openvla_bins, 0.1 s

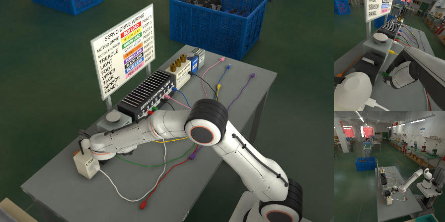R -229 182 1317, -26 58 77, 55 -57 61, 3, tips 23 48 177, 23 80 179, 10 64 88, -14 61 79, -31 59 72. Base. Camera 1095, -1 -74 -67

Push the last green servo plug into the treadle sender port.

126 127 128 128 128 128 0 128 128 128 128 128 128 128 128 128 128 128 128 128 128 128 128 128 128
